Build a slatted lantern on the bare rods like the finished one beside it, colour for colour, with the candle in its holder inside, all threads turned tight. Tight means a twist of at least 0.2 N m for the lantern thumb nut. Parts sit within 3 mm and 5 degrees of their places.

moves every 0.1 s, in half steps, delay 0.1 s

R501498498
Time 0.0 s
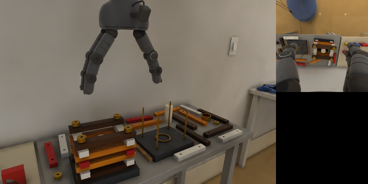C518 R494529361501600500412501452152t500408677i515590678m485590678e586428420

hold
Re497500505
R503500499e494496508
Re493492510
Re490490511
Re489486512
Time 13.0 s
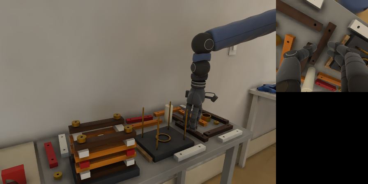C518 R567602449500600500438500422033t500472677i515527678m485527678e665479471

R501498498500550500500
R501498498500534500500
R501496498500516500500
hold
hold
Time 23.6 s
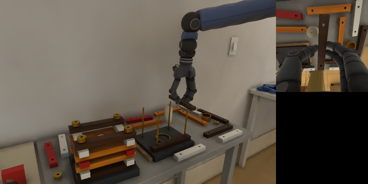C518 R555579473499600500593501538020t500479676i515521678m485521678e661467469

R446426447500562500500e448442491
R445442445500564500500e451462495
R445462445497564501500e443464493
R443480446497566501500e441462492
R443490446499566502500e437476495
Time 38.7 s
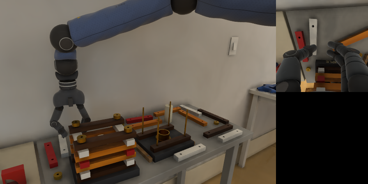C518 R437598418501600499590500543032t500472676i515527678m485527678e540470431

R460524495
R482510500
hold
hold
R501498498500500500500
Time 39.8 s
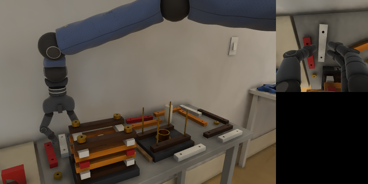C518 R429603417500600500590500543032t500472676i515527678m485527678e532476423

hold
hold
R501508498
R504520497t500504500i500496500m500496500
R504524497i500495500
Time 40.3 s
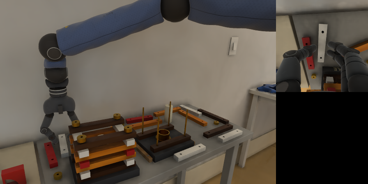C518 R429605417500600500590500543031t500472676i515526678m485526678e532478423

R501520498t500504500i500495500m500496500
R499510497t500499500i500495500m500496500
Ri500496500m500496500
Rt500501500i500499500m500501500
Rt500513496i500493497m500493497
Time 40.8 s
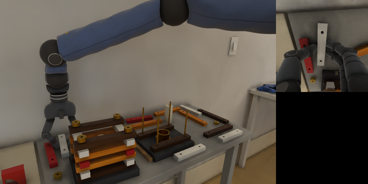C518 R429608417500600500590500543025t500474676i515521678m485521678e531480423

R501494498t500525491i500485494m500485494
R503480499t500529486i500479491m500479491
R505462498t500526488m500480492
R513436497t500525489
R522416496t500524490
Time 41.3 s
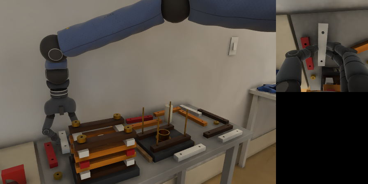C518 R430603417500600500590500543020t500479675i515521678m485521677e532477424

R534404495t500523490i500480492m500480493
R543402495
R547400497498498499500m500481493
R547400495e543434518
R555406494501498498500t500522491i500481493
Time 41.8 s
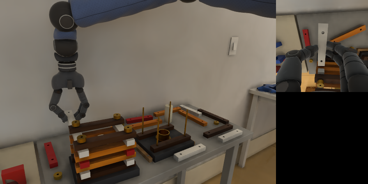C518 R441578417499600500590501544020t500479675i515521678m485521677e544460432

R564418493501496498500
R584444494499496497500
R599472495499496497500m500482494
R607490494498496499500t500521491i500482493
R607496492498496499500
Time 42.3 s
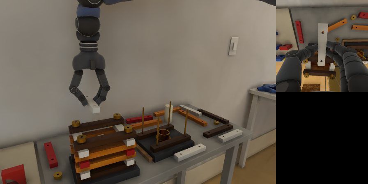C518 R462563416499600501588501547020t500478676i515520678m485521677e562446441

R610498492499496497500
R607500492499496497500e578494540
R607502492499496497500e581498539
R607500492499496497500e583498536
R603502492499496497500
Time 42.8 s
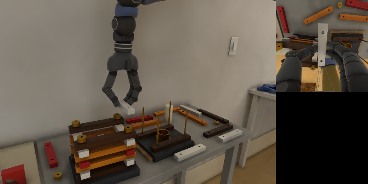C518 R491563415498600501587501550020t500478676i515520678m485521678e586443453

R593504494499496497500
R570506496
R546504494
R521500495t500520492m500483494
R506498497
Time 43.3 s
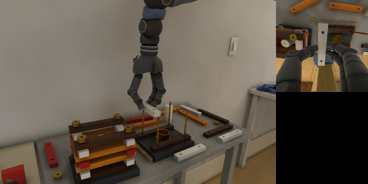C518 R511564414499600500586501552020t500478676i515520678m485521678e603444460

hold
hold
R511500506
R521504511
R523508512
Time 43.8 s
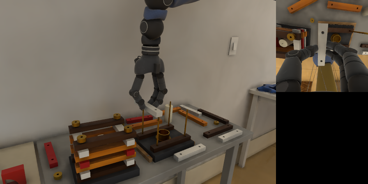C518 R513565415499600500586501552020t500478676i515520678m485521678e606445461

R518512509
R510514503
R503514499e504506505
R501520498
R501528498
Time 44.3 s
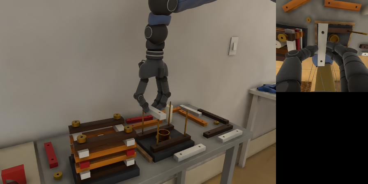C518 R516569417499600500586501552020t500478676i515520678m485521678e607447462

R499540497502500496500
R499552497503500495500
R500566496
R500574496t500520492i500483494e478546509
R501572498e479540505
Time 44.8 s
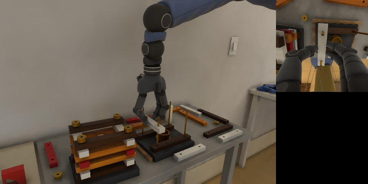C518 R515583416502600501586498552020t500478676i515520678m485521678e601454463

R501564498502500501500t500515495i500487496m500488496e483544507
R502548496t500505499i500496499m500496499e488538505
R499528497t500499500i500501500m500501500
R499512497t500498500i500502500m500502500
Rt500497500i500503500m500503500
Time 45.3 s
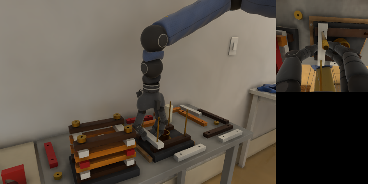C518 R515597417502600501586497552023t500476677i515522678m485522678e597462464

Ri500503500m500503500
Rt500498500m500503500
R501498498i500503500
Rt500498500m500502500
R502488496i500502500
R500474496500502500500
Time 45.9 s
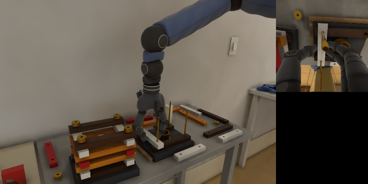C518 R516597417502600501586498552031t500473677i515526678m485526678e597463464

R503450495500506500500
R506426492500510500500
R510406489501516498500e524448492
R513398484501522498500e525444490
R518404478499534497500e530452493
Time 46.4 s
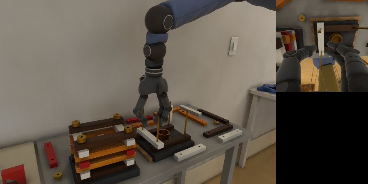C518 R518577415502600502591498541032t500472677i515527678m485527678e603451462

R525418473499550497500e529444488
R533444467499560497500e524442483
R535470462499564497500e520468492
R538490461499568497500e518500505
R537498463499568497500e517514511
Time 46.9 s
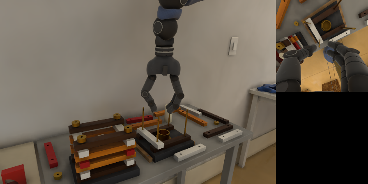C518 R525564407503600500600497493032t500472677i515527678m485527678e608440460

R537500463498568499500e520514510
R538502461498568499500e520514510
R538522461498568499500e513526514
R535556462496566498500e501546516
R529584470496554498500
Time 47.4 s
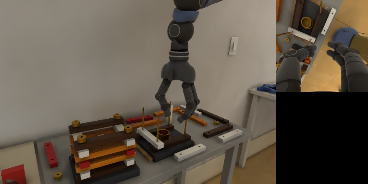C518 R536568397503600497576496435032t500472677i515527678m485527678e612443462

R523598478498540499500
R515598485500526500500
R508594488500516500500e477570513
R505576491500510500500e486566513
R503554495e496562512
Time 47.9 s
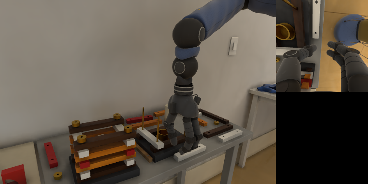C518 R540594393503600496553495416032t500472677i515527678m485527678e606462466

R504530497
hold
R499498497
hold
hold
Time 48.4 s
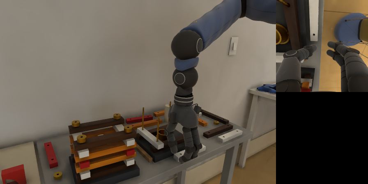C518 R540600393502600496553495415032t500472677i515527678m485527678e605470468

hold
hold
hold
R499498497
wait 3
R503510499
R504522502
R502528501
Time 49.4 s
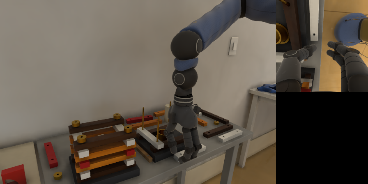C518 R540601393502600496553495415032t500472677i515527678m485527678e605471468

R502522501
R512512504
R522502509
R530498516
R533498519
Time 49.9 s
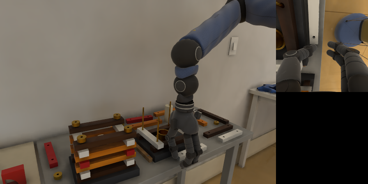C518 R543606395503600495553495415032t500472677i515527678m485527678e607475469

R534498517e546500508
R534498517
R533496519
R533498519
R530498516
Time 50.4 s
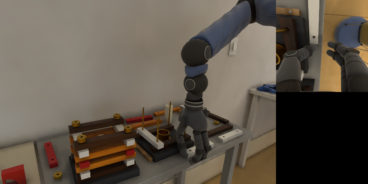C518 R552606400502600495553495415032t500472677i515527678m485527678e620475471

R525496513
R516482508
R506466501e517476498
R499442497
R499420497
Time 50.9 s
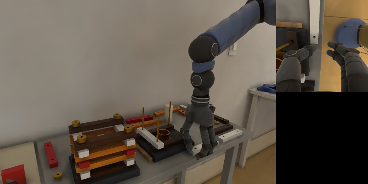C518 R557603404502600495553495415032t500472677i515527678m485527678e628473472

R501406498
R505400503e540440487
R518408518503500499500
R533428533
R544480545502500501500
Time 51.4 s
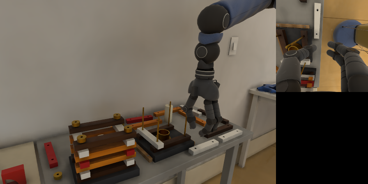C518 R560577407502600497553496415032t500472677i515527678m485527678e643457469

R546532551504500502500
R537570542e550554508
R526584532504502500500e531550509
R523586525e525554508
R523576521504500502500e527554505
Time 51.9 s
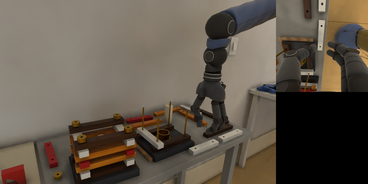C518 R569588417501600498552498415032t500472677i515527678m485527678e655467470

R518556514
R513536509
R505516503502500501500
hold
hold
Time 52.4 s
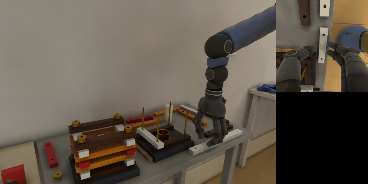C518 R573603421500600499552500415032t500472677i515527678m485527678e659476471

hold
R498508495500502500500
R497520489500504500500t500504500i500495500m500496500
R496526491t500505500m500495500
R498522495t500505500i500494500
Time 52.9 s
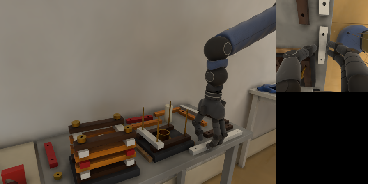C518 R573605420500600499551500414031t500472677i515526678m485526678e657477472

R502512496t500505500i500495500m500495500
Rt500504499i500496499m500497499
Rt500514494i500489496m500490496
R499498497t500523490i500483493m500483494
Rt500521490m500484494
